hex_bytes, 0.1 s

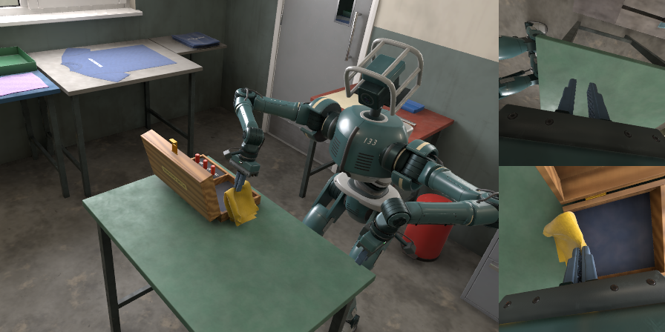R 42 878 1246, -18 97 -17, -66 0 75, 3. L 417 837 876, -14 98 16, -73 1 -68, 20. Base. Camera 988, 5 53 85, 100 -10 0

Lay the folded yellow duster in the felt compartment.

7EE8B4861800800800FFF800800800800800800D1E800800800
